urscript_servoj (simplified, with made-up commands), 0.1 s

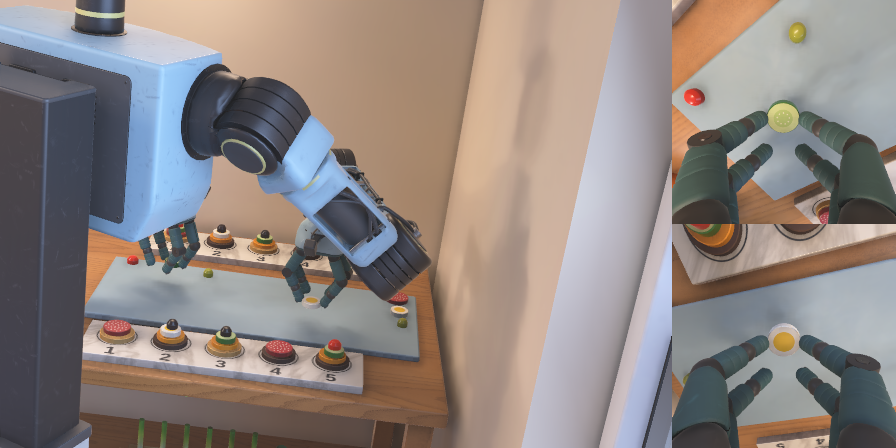R joints 37 31 -51 97 47 -97 -57, 461 -153 69, 1 0 -100, -24 97 0, 27, tips 19 -21 131, 19 22 131, -19 20 131, -19 -20 130. L joints 80 36 -109 106 -107 69 -25, 408 113 65, 1 0 -100, -17 -98 0, 27, tips 19 21 130, 19 -23 131, -19 -19 130, -19 19 130. Torso joints 825. Base. Camera -997 -836 804, 85 39 -35, 45 -88 13
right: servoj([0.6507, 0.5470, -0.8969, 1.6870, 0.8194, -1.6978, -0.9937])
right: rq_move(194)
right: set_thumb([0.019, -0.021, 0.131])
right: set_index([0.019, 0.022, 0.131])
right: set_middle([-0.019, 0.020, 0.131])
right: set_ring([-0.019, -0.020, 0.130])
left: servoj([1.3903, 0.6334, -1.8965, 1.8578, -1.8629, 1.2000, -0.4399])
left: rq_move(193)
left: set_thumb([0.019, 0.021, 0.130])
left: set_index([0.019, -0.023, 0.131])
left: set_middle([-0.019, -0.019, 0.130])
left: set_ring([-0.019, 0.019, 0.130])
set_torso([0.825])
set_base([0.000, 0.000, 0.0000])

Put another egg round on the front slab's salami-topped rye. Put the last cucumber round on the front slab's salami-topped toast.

right: servoj([0.5399, 0.6604, -0.8762, 1.9332, 0.8324, -1.7433, -0.8722])
right: rq_move(227)
right: set_thumb([0.019, -0.019, 0.130])
right: set_index([0.019, 0.018, 0.130])
right: set_ring([-0.019, -0.019, 0.130])
left: servoj([1.3729, 0.6502, -1.9000, 2.0659, -1.9421, 1.2601, -0.0956])
left: rq_move(226)
left: set_thumb([0.019, 0.019, 0.130])
left: set_index([0.019, -0.020, 0.130])
left: set_ring([-0.019, 0.020, 0.130])
set_base([0.000, 0.000, 0.0001])
